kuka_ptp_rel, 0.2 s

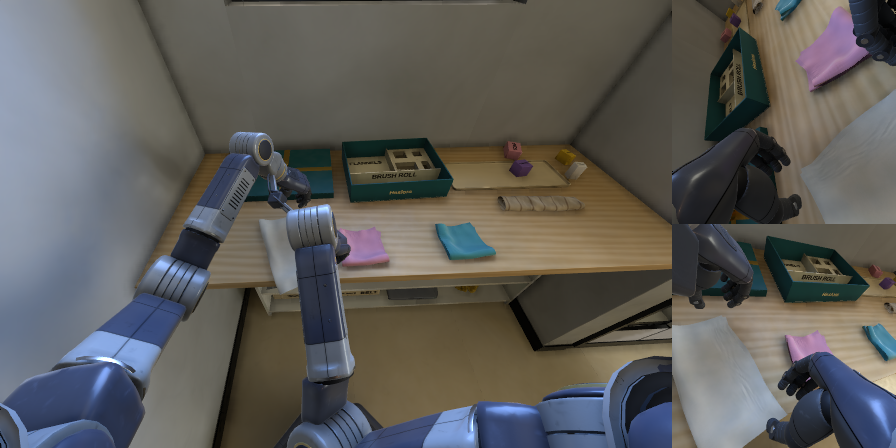R joints -77 47 55 97 -54 -94 50, 462 25 906, -1 32 -95, 75 -63 -22, 38, tips 15 21 125, 21 73 125, 4 74 125, -13 74 122, -27 76 109. L joints 9 62 -37 55 43 -81 -53, 656 97 907, 19 28 -94, -35 91 21, 38, tips 15 -20 124, 21 -73 125, 4 -73 125, -12 -74 122, -28 -75 109. Torso joints 556. Base. Camera 113 -3 1415, 67 -4 -74, -5 -100 0

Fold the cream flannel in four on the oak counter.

R: PTP_REL {A1 0.27, A2 -1.59, A3 -0.16, A4 3.02, A5 1.14, A6 -0.35, A7 -3.89}
R: GRIP(40.1)
R: SET_thumb({thumb_x 0.1, thumb_y -2.1, thumb_z 0.0})
R: SET_ring({ring_x 0.0, ring_y 0.9, ring_z 0.0})
R: SET_little({little_x -0.1, little_y 2.0, little_z 0.0})
L: PTP_REL {A1 0.94, A2 -1.32, A3 0.29, A4 3.24, A5 -0.66, A6 -0.95, A7 2.91}
L: GRIP(38.7)
L: SET_middle({middle_x 0.0, middle_y -0.9, middle_z 0.0})
L: SET_little({little_x 0.9, little_y -0.8, little_z 0.0})
